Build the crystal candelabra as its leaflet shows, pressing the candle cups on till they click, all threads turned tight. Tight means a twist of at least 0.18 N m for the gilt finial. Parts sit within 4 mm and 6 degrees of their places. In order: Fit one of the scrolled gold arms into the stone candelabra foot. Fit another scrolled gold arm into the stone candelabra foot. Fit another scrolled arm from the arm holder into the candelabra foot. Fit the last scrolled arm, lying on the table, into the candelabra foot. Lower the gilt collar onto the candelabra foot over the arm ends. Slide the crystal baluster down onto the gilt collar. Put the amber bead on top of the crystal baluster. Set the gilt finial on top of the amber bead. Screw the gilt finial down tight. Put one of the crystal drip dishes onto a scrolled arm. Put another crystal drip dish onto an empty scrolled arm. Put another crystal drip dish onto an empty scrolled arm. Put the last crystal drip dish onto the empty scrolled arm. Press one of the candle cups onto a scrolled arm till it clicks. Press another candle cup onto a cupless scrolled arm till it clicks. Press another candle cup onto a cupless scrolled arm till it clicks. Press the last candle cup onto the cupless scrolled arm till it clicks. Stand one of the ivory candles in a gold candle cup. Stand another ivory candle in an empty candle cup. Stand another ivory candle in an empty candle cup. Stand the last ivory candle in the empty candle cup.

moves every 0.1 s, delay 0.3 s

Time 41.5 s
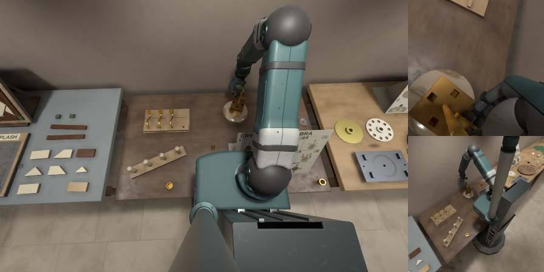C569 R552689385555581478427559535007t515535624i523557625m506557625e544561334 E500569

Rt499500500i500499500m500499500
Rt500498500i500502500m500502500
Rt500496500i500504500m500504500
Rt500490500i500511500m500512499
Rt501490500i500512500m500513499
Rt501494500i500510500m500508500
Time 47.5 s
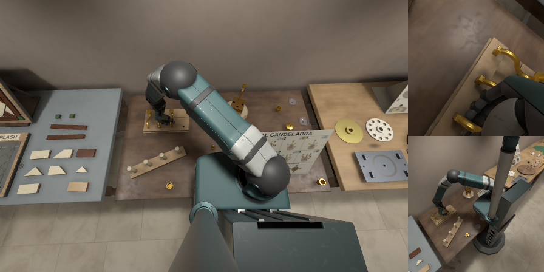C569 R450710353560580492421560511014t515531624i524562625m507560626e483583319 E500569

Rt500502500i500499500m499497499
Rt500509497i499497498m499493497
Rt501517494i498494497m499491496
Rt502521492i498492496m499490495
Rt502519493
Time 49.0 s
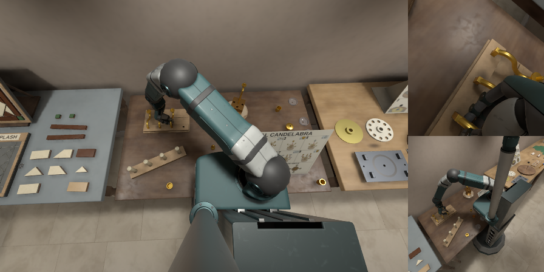C569 R450709353560580492421560511006t515535624i523557625m506556626e484581319 E500569

hold
R500498500
R500496501
R501495501
R501494501
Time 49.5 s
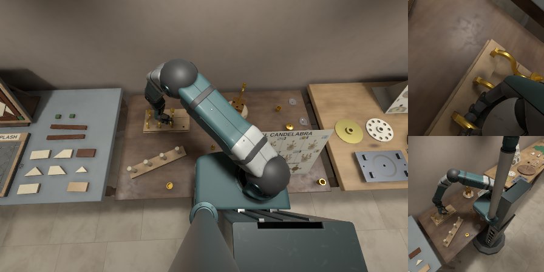C569 R450708353560580492421560511006t515535624i523557625m506556626e484581319 E500569

R502489500
R504485500500501500500
R514485500500506500500t501509497m500495498
R525487502500513500500
R531487504500521500500
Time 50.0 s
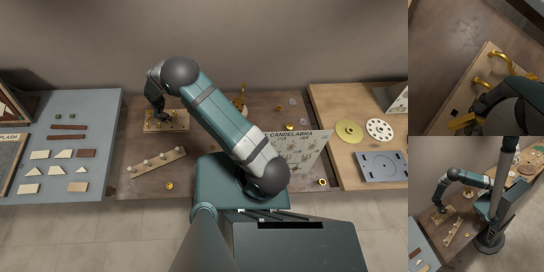C569 R451705353560580492421560511000t516543621i523552624m506550623e485579318 E500569

R533485505500527500500t501509496i499495498m500495498
R531485505500531500500
R529486505499532500500
R528486505499532499500i499494498
R528486505499532499500
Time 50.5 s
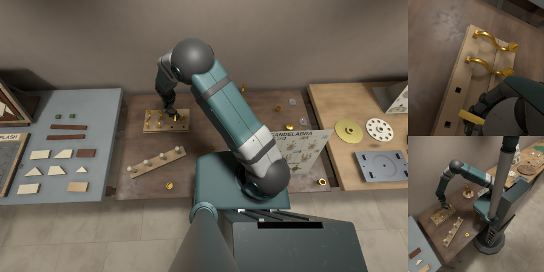C569 R463698354555580475427560533000t516544622i523552624m506550623e493569320 E500569

R528486505500532500500t501509497
R529487505500532500500t501510497
R529488504500532500500
R529488503499532500500m499494497
R529488503499532499500t501511496i499493498
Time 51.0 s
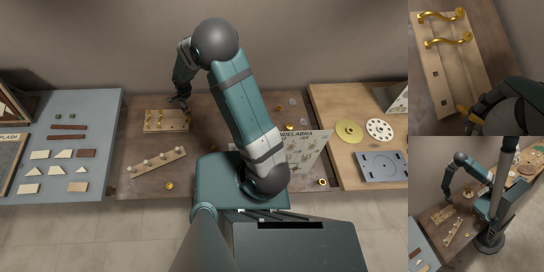C569 R479690356528580447463560571000t516544622i523552624m506549623e505559321 E500569

R529489503499532499500
R530490503500532500500
R530490502500532500500i498492497m499494497
R530491502500531500500t501511495
R530492502500532500500
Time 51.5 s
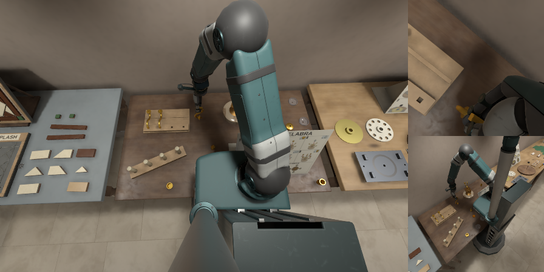C569 R493684357493579439510561579000t516544622i524552625m506549624e516552320 E500569

R530493501499532499500
R529493501499532499500
R530495501500532500500
R530496500500532500500
R529497500499532499500
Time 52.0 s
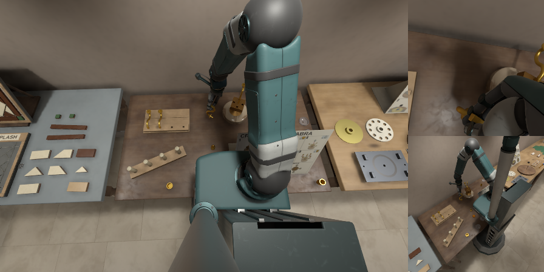C569 R508679358461579453553561559000t516545622i524552625m505549623e527546318 E500569

R529499500499531499500
R529501500500532499500m500495498
R529501500500532499500
R529502501500532499500i497492497
R530504501500531499500
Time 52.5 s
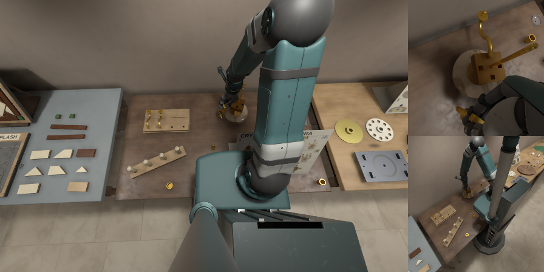C569 R523678359442580483578560518000t516545622i524552625m505549623e536543315 E500569

R532506502500529499500i498492496
R532506503499525500500
R526506503499517500500
R517506503500509500500
R508504502500504500500m500494497
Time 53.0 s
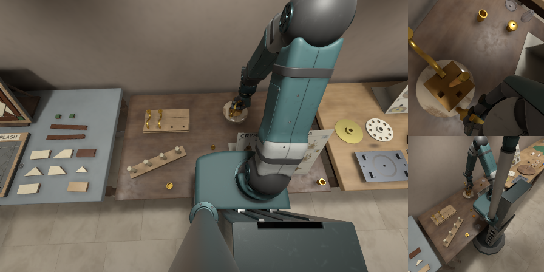C569 R540680361443580517576560473000t516544622i523552625m505548624e544542315 E500569

hold
hold
hold
hold
hold
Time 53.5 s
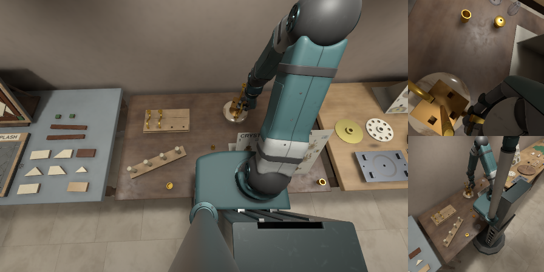C569 R546682363445580524572559463000t516544622i524551624m506548624e548544317 E500569

R499499495
R498499490
R498500487
R498500487
R495500489500498500500
R492501492500497500500
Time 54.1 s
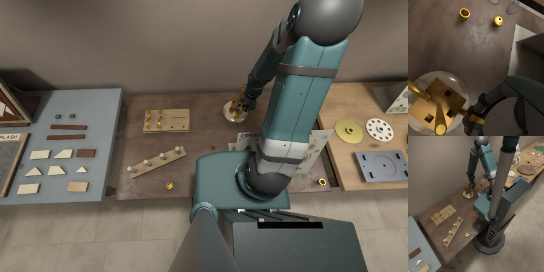C569 R546682360445580523572559464000t516544622i524551624m506548624e548543316 E500569

R489502496500495500500
R487502499500493500500
R486503501500492500500
R485503502501491500500
R485504503501490500500
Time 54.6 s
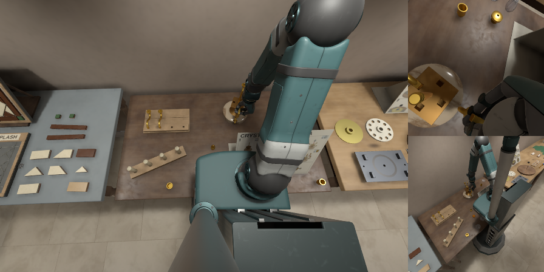C569 R542683356444580521573559467000t516544622i524551624m506548624e546542315 E500569

R485504503500490500500
R484504502500490500500
R484504502501490500500
R485505502501490500500
R485505502500490500500
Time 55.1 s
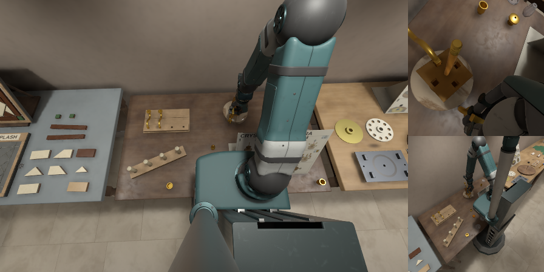C569 R534685356441580512578560480000t516544622i524551624m506548624e542544317 E500569

R484505501500490500500
R484505501501490500500i497492497
R484506501501490500500
R485506501501490500500
R485506500500490500500
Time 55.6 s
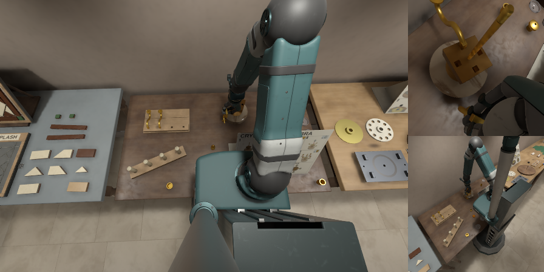C569 R526687357440580503580560494000t516544622i524551624m506548624e537546320 E500569

R485506500500490500500
R485506501501491500500
R486506502501493500500i499491496
R488505502500495500500
R490503501500496500500
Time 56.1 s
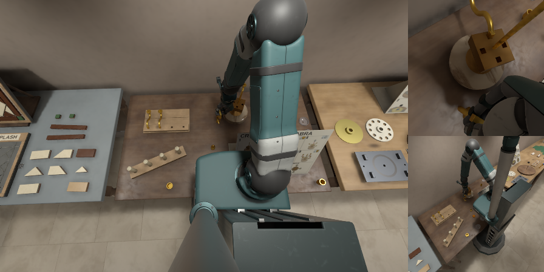C569 R517691357441580491579560511000t516544622i522552625m506548624e532550323 E500569

R494501500
hold
hold
R501500500
hold
